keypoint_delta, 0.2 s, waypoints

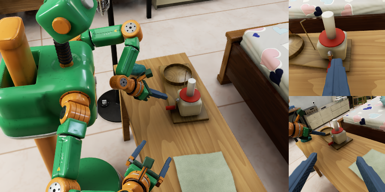R 31 789 518, 34 37 87, 83 31 -46, 80. L 76 893 854, 74 61 29, 35 2 -94, 0. Camera 1669, 0 72 69, 100 0 0

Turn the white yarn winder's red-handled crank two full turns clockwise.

R500500500499500500500500500 L508550483500491521496491519
